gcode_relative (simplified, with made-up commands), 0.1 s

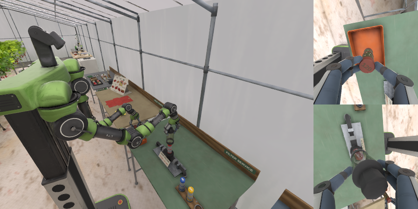R 659 3 298, -27 -2 -96, -96 -9 27, 53, tips 0 -37 144, 12 33 146, -12 32 146. L 446 362 176, -8 0 -100, 99 -6 -8, 25, tips 0 26 144, 12 -16 146, -12 -17 146. Base. Camera 250 -787 1051, 31 82 -49, 93 -37 -3

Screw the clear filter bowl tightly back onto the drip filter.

T1 G91 G1 X0.3 Y0.1 Z-12.7 A0.0 B0.0 C0.0 S37.7
T2 G91 G1 X0.0 Y0.0 Z0.0 A0.0 B0.0 C0.0 S10.6
